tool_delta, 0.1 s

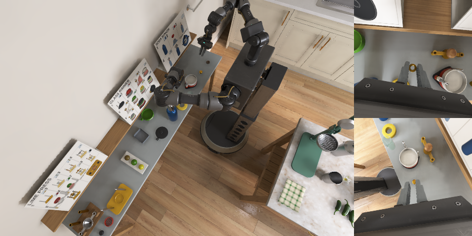R 120 1205 1077, -29 90 -31, -73 0 69, 15. L -134 1289 823, -32 91 28, 66 0 75, 20. Base. Camera 2250, -6 92 38, 100 7 0

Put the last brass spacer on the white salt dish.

R500500500 L471561509491499518481 B500500500
